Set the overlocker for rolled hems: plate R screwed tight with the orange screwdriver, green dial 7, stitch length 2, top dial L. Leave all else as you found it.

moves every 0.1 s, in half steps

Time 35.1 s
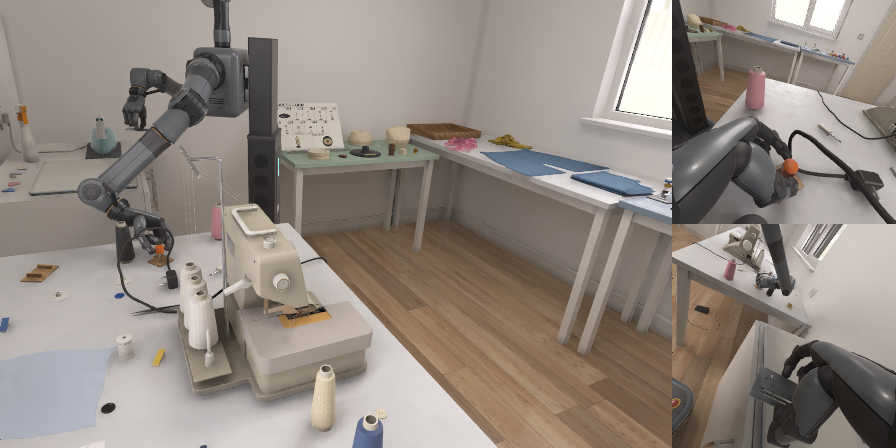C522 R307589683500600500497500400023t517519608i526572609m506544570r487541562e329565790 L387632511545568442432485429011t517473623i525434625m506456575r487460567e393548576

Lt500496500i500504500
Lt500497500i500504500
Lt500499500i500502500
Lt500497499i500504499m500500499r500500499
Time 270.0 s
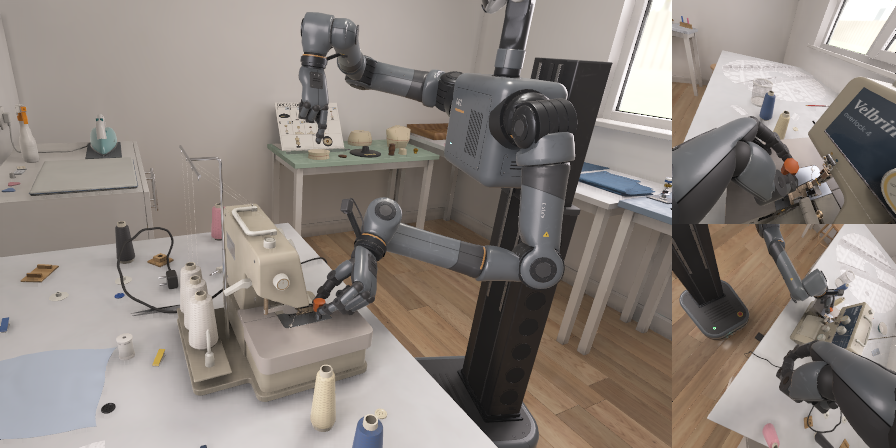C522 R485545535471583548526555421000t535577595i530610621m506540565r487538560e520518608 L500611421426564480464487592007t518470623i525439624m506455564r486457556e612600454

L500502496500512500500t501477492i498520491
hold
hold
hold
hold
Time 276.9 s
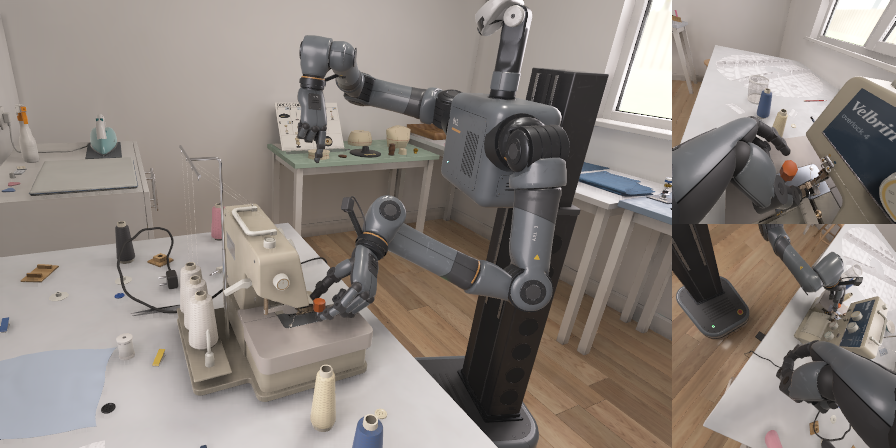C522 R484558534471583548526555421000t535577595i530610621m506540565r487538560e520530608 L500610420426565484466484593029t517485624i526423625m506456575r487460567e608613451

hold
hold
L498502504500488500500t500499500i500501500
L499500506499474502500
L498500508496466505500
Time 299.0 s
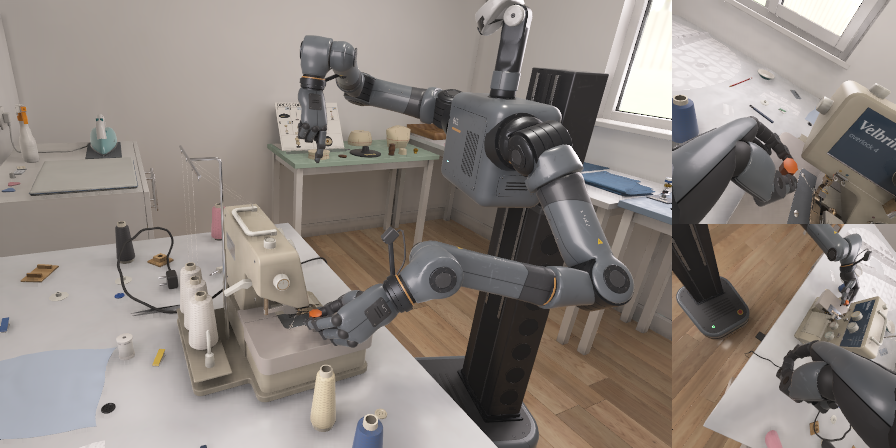C522 R485558535471583548526555421000t535577595i530610621m506540565r487538560e520530608 L498609407431553550546480586006t517470623i525440625m506455564r486457557e630596428

hold
hold
L500500500
hold
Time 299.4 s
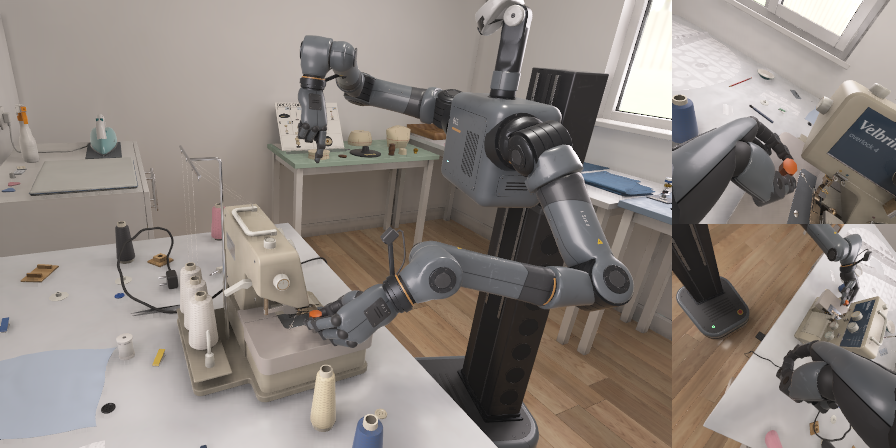C522 R485558534471583548526555421000t535577595i530610621m506540565r487538560e520530608 L498609407431553550547480586006t515470623i525440625m506455564r486457557e630596428

hold
L488500506496496503500
L476500513494494504500
L468502516496494503500
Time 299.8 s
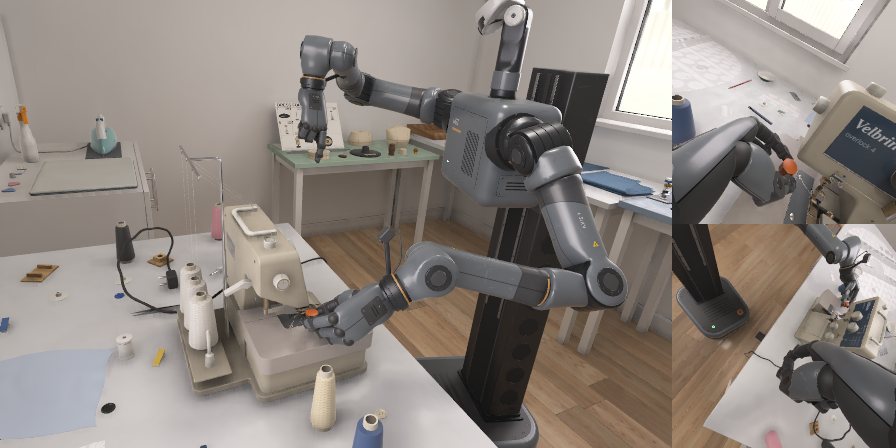C522 R485558534471583548526555421000t535577595i530610621m506540565r487538560e520530608 L496609408429553547545482588006t515470623i525440625m506455564r486457557e627598430

L468502516499494502500
L470502517500496500500e471512506
L472502516
L480502513
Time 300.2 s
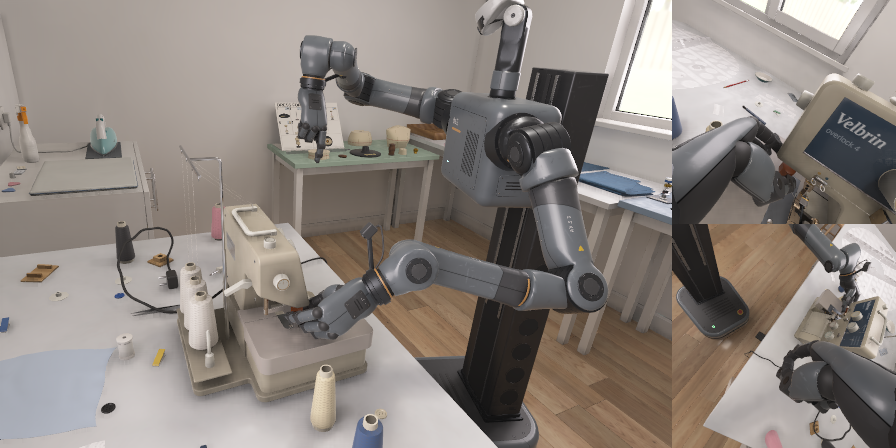C522 R485558534471583548526555421000t535577595i530610621m506540565r487538560e520530608 L489610411428553545543483589006t515470623i525440625m506455564r486457557e621601431

R500500500 L488502507
L496506505
L499508502
hold
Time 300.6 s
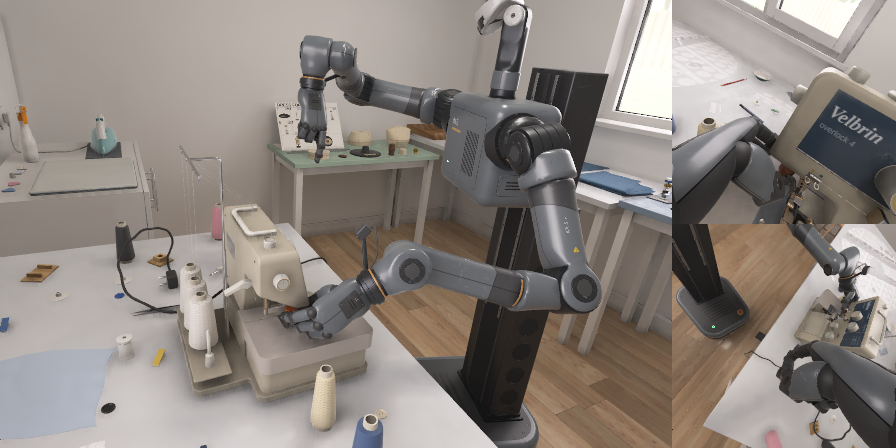C522 R485558534471583548526555421000t535577595i530610621m506540565r487538560e520530608 L487611413428553545543483589006t515470623i525440625m506455564r486457557e619602432

hold
L501504498
hold
hold
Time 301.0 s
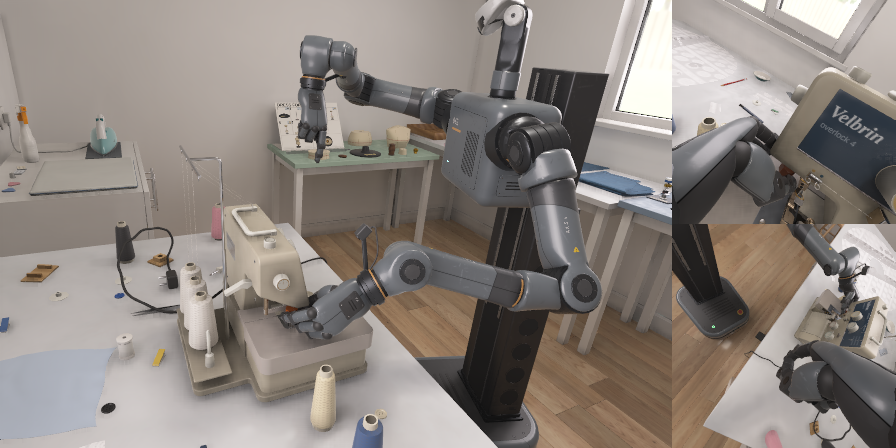C522 R485558535471583548526555421000t535577595i530610621m506540565r487538560e520530608 L487611412428552545543483589006t516470623i525440625m506455564r486457557e619602432

hold
L500506500t506477492
hold
hold
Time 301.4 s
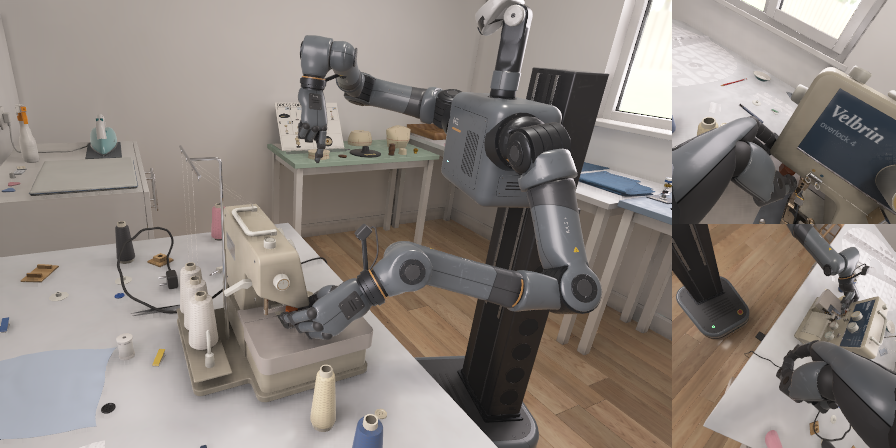C522 R485558535471583548526555421000t535577595i530610621m506540565r487538560e520530608 L487611413428552545543483589006t516470623i525440625m506455564r486457557e619602432

hold
hold
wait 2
L500506500501502498500
L499506497501516498500
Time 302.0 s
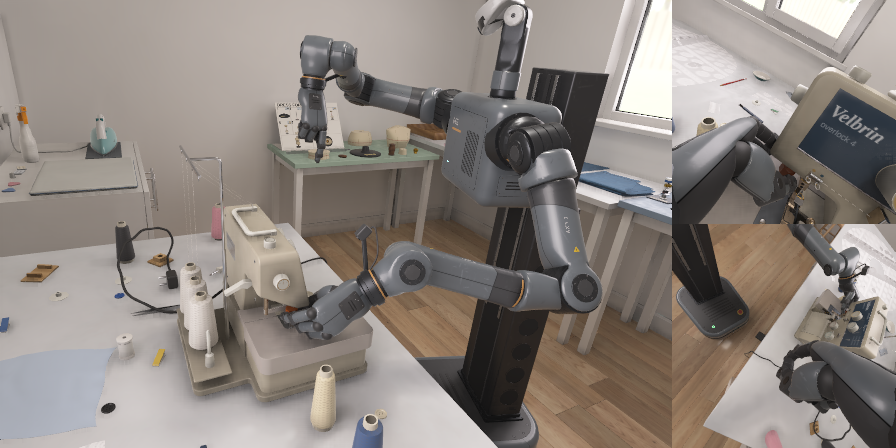C522 R485558535471583548526555421000t535577595i530610621m506540565r487538560e520530608 L487611413428552546544483588006t516470623i525440625m506455564r486457557e619602432

L497506496500530500500
L495506496500536500500
L498506495501538498500
L498506495501540498500
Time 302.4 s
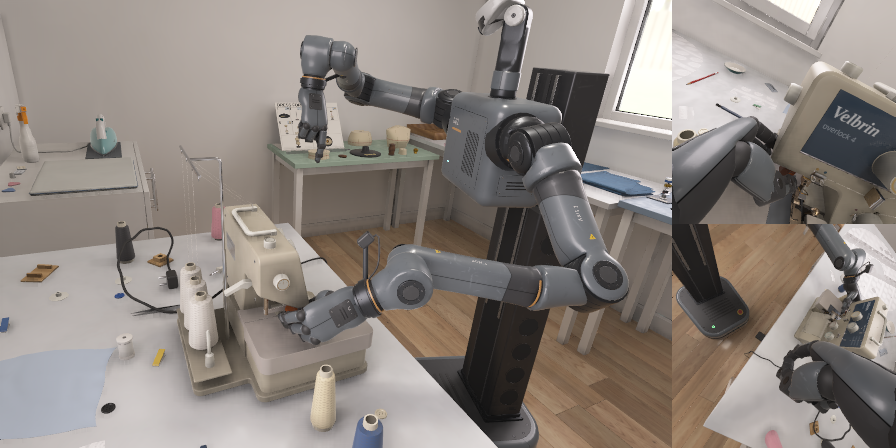C522 R485558535471583548526555421000t535577595i530610621m506540565r487538560e520530608 L487611412443552563566483573006t517470623i525440625m506455564r486457557e620591419

L495506496501538498500
L495506496499538497500
L497504496498536499500e467462471
L498504499500524500500
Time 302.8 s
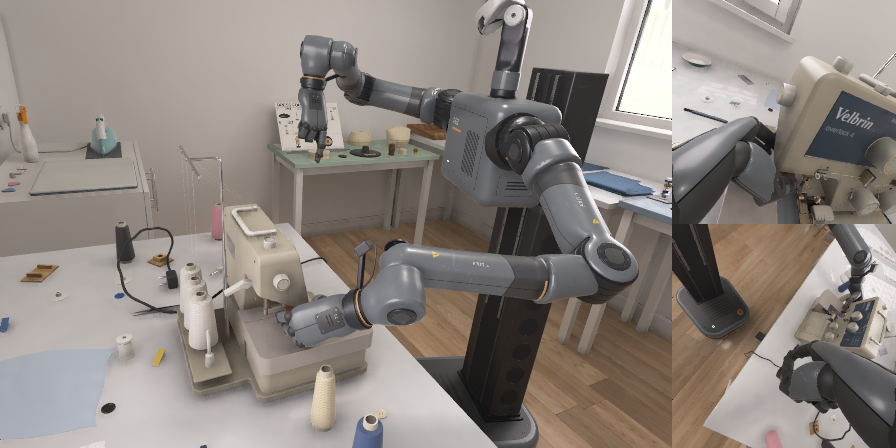C522 R485558535471583548526555421000t535577595i530610621m506540565r487538560e520530608 L487611412461553575582483554006t517470623i525440625m506455564r486457557e615580410

hold
hold
hold
hold
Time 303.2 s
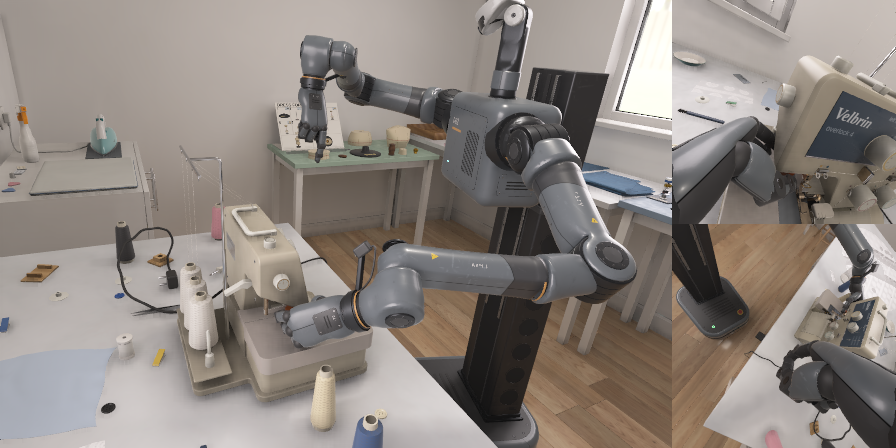C522 R485558535471583548526555421000t535577595i530610621m506540565r487538560e520530608 L487611412462552576583483553006t517470623i525440625m506455564r486457557e614579409

L500500500501498498500
L502496501501494498500
L504496502498484499500
L504496502498472499500
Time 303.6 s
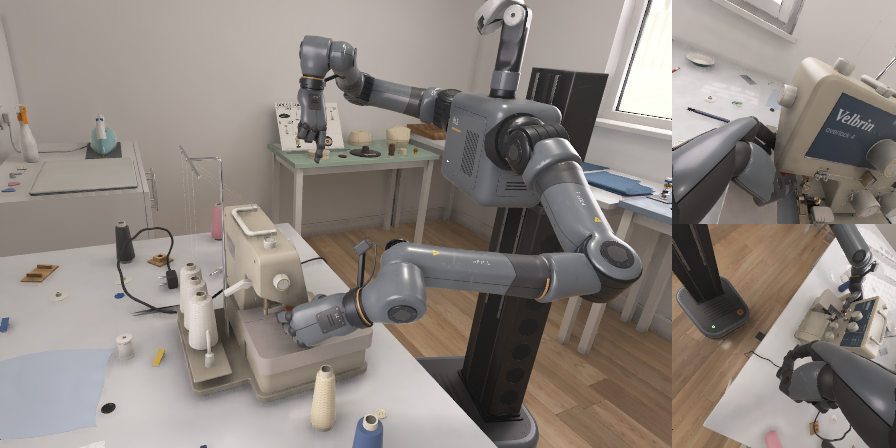C522 R484558534471583548526555421000t535577595i530610621m506540565r487538560e520530608 L487611412456553573578483560006t516470623i525440625m506455564r486457557e616578409

L505496504500468500500
L504498506501468503500
L503500504501468503500
L503500504500468500500
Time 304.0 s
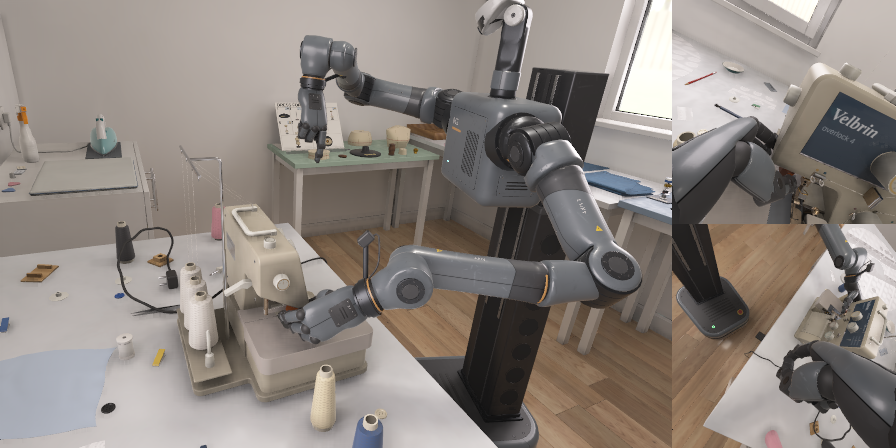C522 R485558534471583548526555421000t535577595i530610621m506540565r487538560e520530608 L487610412440552561562483576006t516470623i525440625m506455564r486457557e621585414

L503498504500466500500
L503500504500466500500
L503500504500466500500
L502502505498470499500
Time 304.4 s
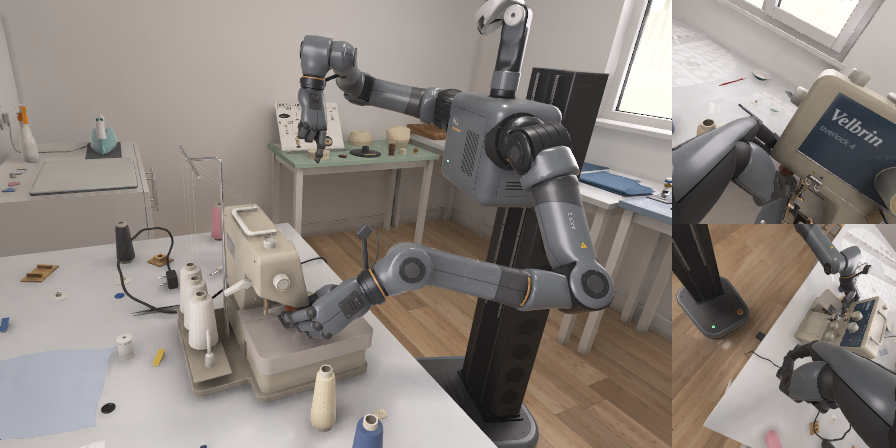C522 R485558534471583548526555421000t535577595i530610621m506540565r487538560e520530608 L487610412427552544541482589006t516470623i525440625m506455564r486457557e621598427

L501506503497480501500
L500508500499496502500
L499506497500516500500
L497506496501530498500e511448436
